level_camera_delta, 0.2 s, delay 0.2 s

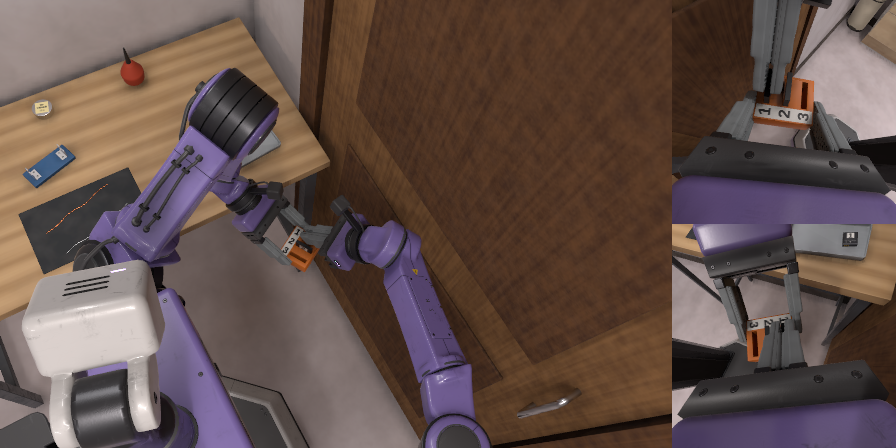R 41 1070 434, -65 67 37, 50 1 87, 5. L 11 1097 426, 69 61 -40, -50 0 -86, 68. Camera 2002, 8 92 39, 100 -8 0

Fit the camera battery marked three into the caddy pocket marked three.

R500491500500500500495 L500500500500500500490
